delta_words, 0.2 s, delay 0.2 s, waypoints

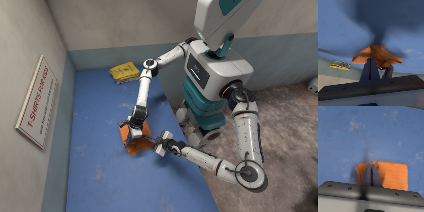R -118 809 402, -27 95 -14, -36 4 93, 4. L -6 811 438, -60 60 53, -43 31 -85, 2. Base. Camera 858, 6 76 65, 100 -8 0

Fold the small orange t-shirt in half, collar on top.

R right 1 near 3 tipaway 0 open 14 L right 1 near 2 tipaway 0 open 14 B500500500
